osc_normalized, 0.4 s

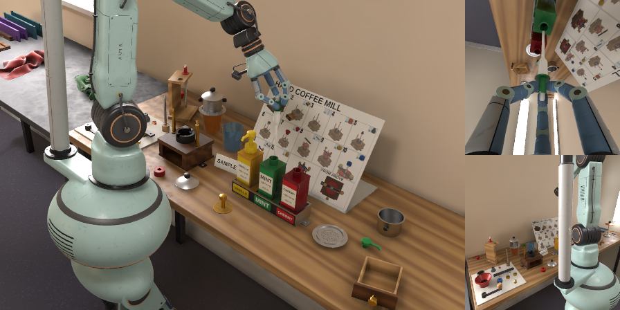R 346 -246 350, 12 -55 -83, 94 -20 26, 11, tips 0 -15 147, 13 7 147, -9 6 146. Base. Camera -753 -1075 1036, 63 57 -53, 68 -73 3

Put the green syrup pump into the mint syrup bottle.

[0.003, 0.000, -0.225, 0.000, 0.000, 0.000, 0.88, 0.000, 0.000, 0.000, 0.000, 0.000, 0.000, 0.000, 0.000, 0.000, 0.000, 0.000, 0.000]
